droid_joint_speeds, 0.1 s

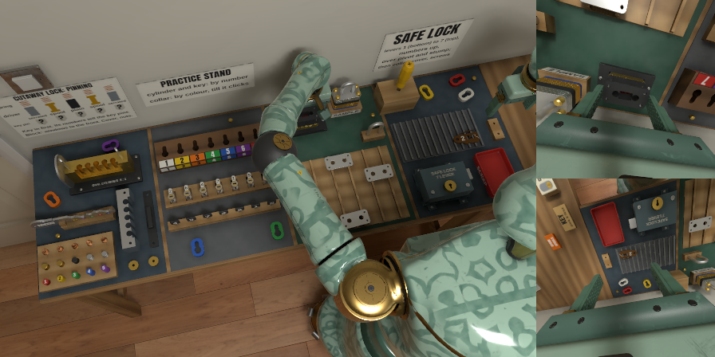R joints 111 55 -91 118 141 -118 103, 421 -241 248, 0 -1 -100, 0 100 -1, 84. L joints 100 24 -115 64 127 -82 61, 600 200 74, 1 0 -100, 0 100 0, 75. Torso joints 322. Base. Camera -15 434 1258, 35 -7 -93, -21 -98 0

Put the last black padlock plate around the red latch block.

[0.00, 0.00, 0.00, 0.00, 0.00, 0.00, 0.00, 0.23, -0.13, -0.04, 0.01, -0.09, -0.08, 0.09, -0.06, 0.40, 0.000, 0.000, 0.000, 0.00]
